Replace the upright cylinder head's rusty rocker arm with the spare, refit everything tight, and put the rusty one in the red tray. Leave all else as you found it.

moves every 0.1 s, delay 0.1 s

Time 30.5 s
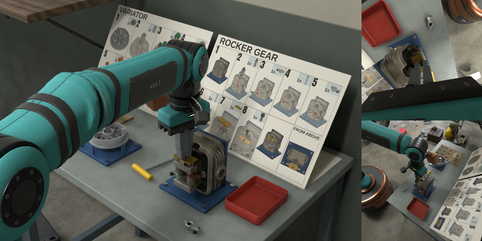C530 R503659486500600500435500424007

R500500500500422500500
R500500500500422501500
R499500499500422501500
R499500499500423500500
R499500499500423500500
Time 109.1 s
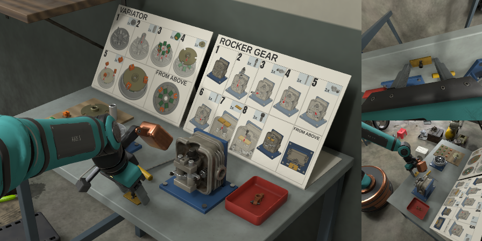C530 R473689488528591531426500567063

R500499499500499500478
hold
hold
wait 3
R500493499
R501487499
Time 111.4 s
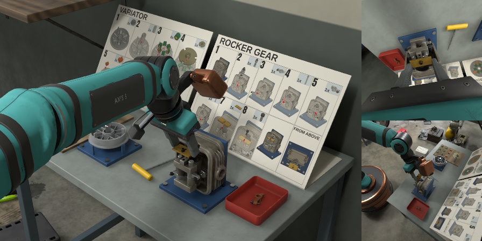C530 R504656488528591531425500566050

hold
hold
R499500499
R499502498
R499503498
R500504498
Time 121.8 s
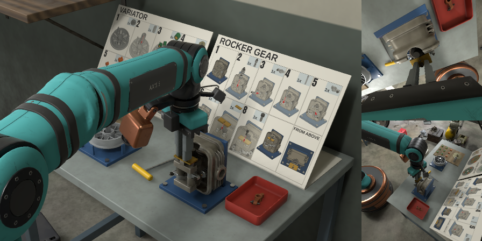C530 R502659486500600501572501431015

hold
hold
hold
hold
R500499499500500500485
hold
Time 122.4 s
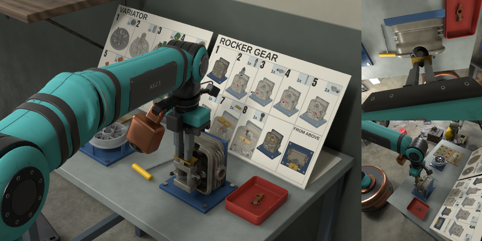C530 R502659486500600500580500440015

hold
hold
R500499499501504500500
R500499499501524500500
R500499499500546500500
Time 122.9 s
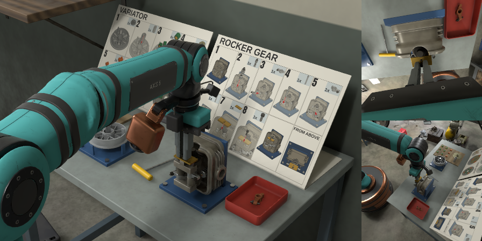C530 R502659486500600500579500438008

R500499499500564500500
R500499499500572500500
R499499499501576500500
R499499499501577500500
R499499499501577500500
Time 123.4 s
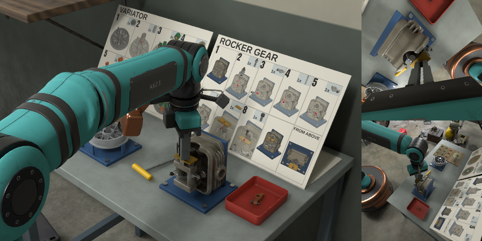C530 R502659486500600500504500400008

R500499499501577500500
R500499499501577500500
R500499499501578500500
R500499499501578500500
R500499499500578500500
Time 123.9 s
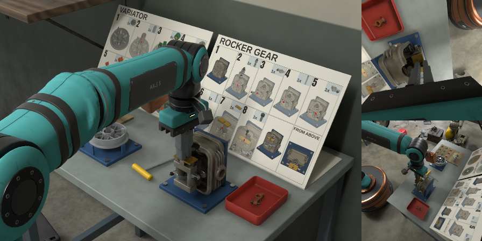C530 R502659486500600500416500446008

R500499499500577500500
R500499499500577500500
R500499499500577500500
R500499499500577500500
R500499499500577500500
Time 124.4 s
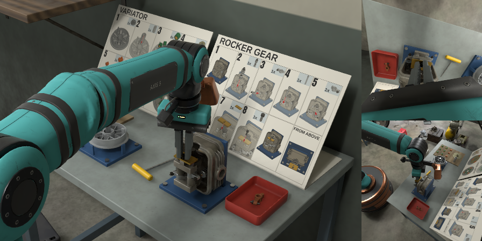C530 R502659486499600500416499555008

R500499499500578499500
R500499499500578500500
R500499499500578500500
R500498499500577500500
R500498499499577500500
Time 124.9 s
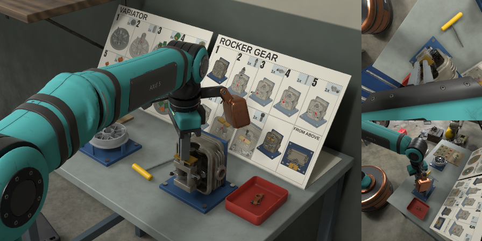C530 R502659486500600501506499600008

R500498499499577500500
R500498499499578500500
R500498499500578500500
R500498499500578501500
R500498499500577501500
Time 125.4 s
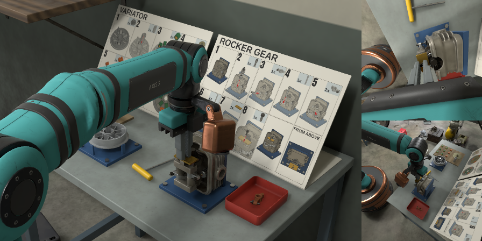C530 R502659486501600500584499554008

R500498499500573501500
R500498499500554501500
hold
hold
R500498499500505500500
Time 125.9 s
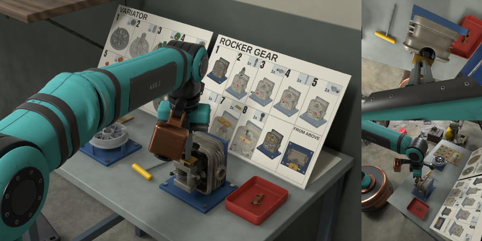C530 R502659486500600500598500480008

hold
hold
hold
R500498499501500500510
R500498499501500500507
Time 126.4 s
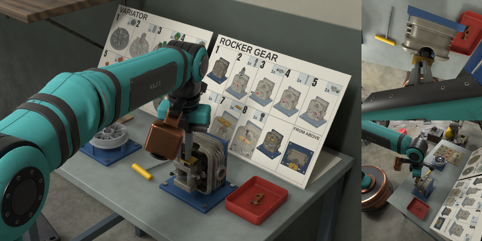C530 R502659486500600500597500478009

hold
hold
R500499499500496500500
R500499499500477500500
R500499499500454500500
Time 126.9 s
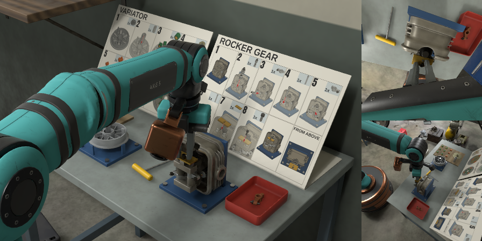C530 R502659486500600500599500483015

R499499498500436500500
R499499498500427500500
R499498498500424499500
R500498499500423499500
R500498499500423499500
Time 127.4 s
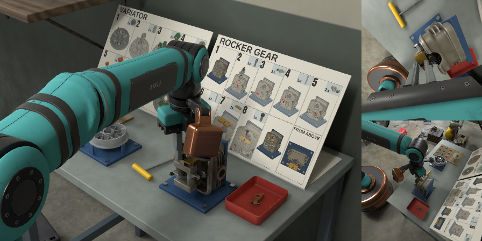C530 R502659486500600500579500561015

R500499499500422500500
R500499499501422500500
R500499499501422500500
R500499499501423500500
R500499499501423500500
